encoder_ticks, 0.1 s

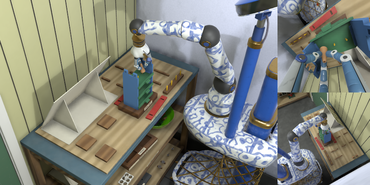R joints -69 21 -57 88 8 82 -18, 457 149 257, 0 -17 -99, 86 50 -8, 12, tips 0 -13 146, 13 7 146, -12 7 146. Torso joints 500. Base. Camera -275 1302 1290, 41 -63 -67, -84 -55 0
1267,2291,1402,3053,2144,2979,1842,12,0,-13,146,13,7,146,-12,7,146,500,0,0,2048

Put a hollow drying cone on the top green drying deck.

1267,2292,1403,3055,2144,2977,1842,0,0,-9,144,6,4,143,-6,5,143,500,0,0,2048
